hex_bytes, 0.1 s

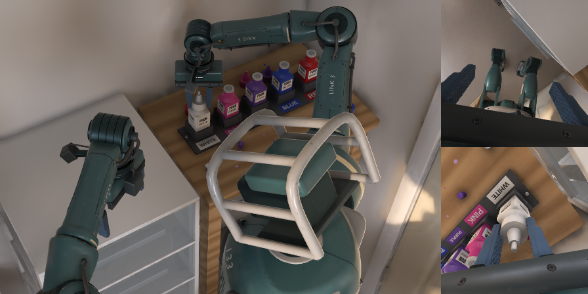R -15 1223 1168, 1 100 0, -100 1 -3, 35. L -152 1062 741, 0 100 0, 45 0 89, 110. Base. Camera 1336, 2 77 64, 100 -3 0

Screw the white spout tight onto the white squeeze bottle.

8018008007FB7E1A6FC65800800800800800800000800800800
